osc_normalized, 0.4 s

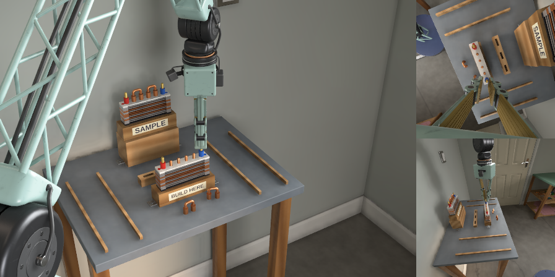R 549 -601 972, 1 0 -100, 88 -48 0, 18. Base. Camera -597 18 1795, 74 -41 -53, -49 -87 -1

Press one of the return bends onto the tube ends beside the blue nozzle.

[-0.281, 0.290, -0.181, 0.000, 0.001, 0.422, 0.76, 0.000, 0.000, 0.000]
